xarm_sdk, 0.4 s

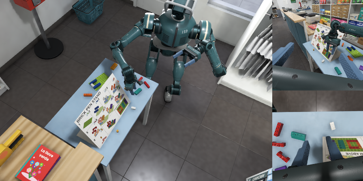R 565 -239 153, 2 24 -97, 99 -15 -1, 40. L 446 32 402, 63 -75 -20, -77 -56 -31, 110. Base. Camera 1392 -167 1447, -54 -4 -84, -15 99 5
right.set_servo_cartesian([565.5, -238.7, 153.0, -179.3, -13.7, 81.3])
right.set_gripper_position(312)
left.set_servo_cartesian([446.5, 32.0, 402.2, -123.0, -68.4, -109.0])
left.set_gripper_position(850)
base.move(0.0, 0.0, 0.0)

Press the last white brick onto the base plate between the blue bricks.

right.set_servo_cartesian([625.1, -225.5, 83.7, -179.7, -12.1, 85.5])
left.set_servo_cartesian([446.4, 32.0, 402.1, -122.9, -68.4, -109.1])
base.move(-0.1, -0.1, 0.0)
